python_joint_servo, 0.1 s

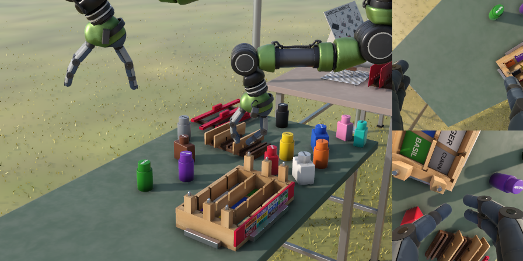R joints -7 -4 92 -1 -111 1, 429 -186 922, 29 0 -96, 95 10 28, 16, tips 0 -17 145, 12 16 146, -12 16 146. L joints -8 61 30 20 -115 32, 736 88 1164, 17 -2 -99, -92 -36 -15, 126, tips 0 75 145, 12 -74 147, -12 -74 147. Torso joints 841. Base. Camera 310 1200 1529, 17 -91 -39, -98 -18 -1
right.servo_j([-0.121, -0.070, 1.608, -0.021, -1.945, 0.025])
right.gripper.move(0.016)
right.move_thumb(0.000, -0.017, 0.145)
right.move_index(0.012, 0.016, 0.146)
right.move_middle(-0.012, 0.016, 0.146)
left.servo_j([-0.148, 1.058, 0.520, 0.354, -2.010, 0.562])
left.gripper.move(0.126)
left.move_thumb(0.000, 0.075, 0.145)
left.move_index(0.012, -0.074, 0.147)
left.move_middle(-0.012, -0.074, 0.147)
torso.move(0.841)
base.move(0.000, 0.000, 0.000)

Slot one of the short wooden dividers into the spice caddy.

right.servo_j([0.024, -0.051, 1.587, 0.194, -1.935, 0.353])
right.move_index(0.012, 0.015, 0.146)
right.move_middle(-0.012, 0.015, 0.146)
